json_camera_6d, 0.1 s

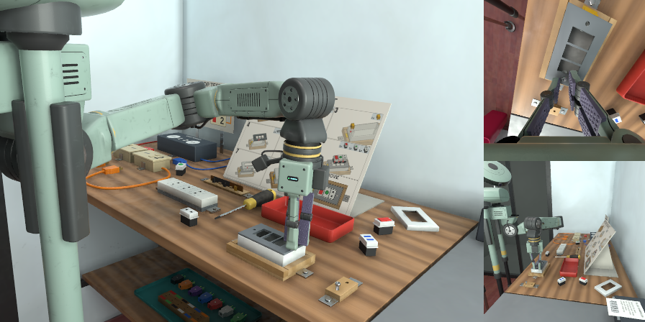R 94 135 743, -4 96 27, 40 -23 89, 16. Base. Camera 384, 4 -96 -27
{"arm": {"position": [0.094, 0.135, 0.743], "rotation": [-0.916, -0.145, 0.373, 0.398, -0.226, 0.889], "gripper": 0.016}, "base": [0.000, 0.000, 0.000]}

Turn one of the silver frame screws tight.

{"arm": {"position": [0.093, 0.134, 0.745], "rotation": [-0.996, -0.020, -0.091, -0.083, -0.268, 0.960], "gripper": 0.016}, "base": [0.000, 0.000, 0.000]}
